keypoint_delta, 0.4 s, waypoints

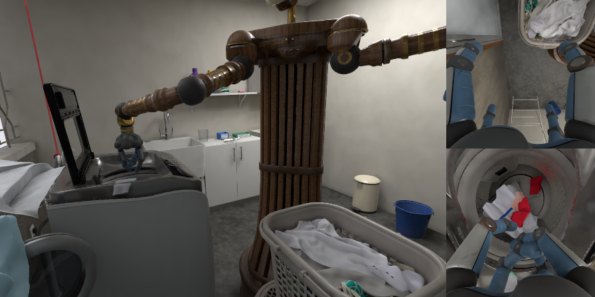R -464 332 1102, 0 100 0, 94 0 -35, 29, tips 0 -23 177, -16 0 150, 0 25 180, 25 0 113. L 643 18 528, 0 100 0, -94 0 35, 195, tips 0 110 179, 110 0 179, 0 -110 179, -110 0 179. Camera 1328, -1 22 98, 100 4 0

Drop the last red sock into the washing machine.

R500500500484500506516500494t500492499i497500497m500509499r501500501 L500500500500500500500500500
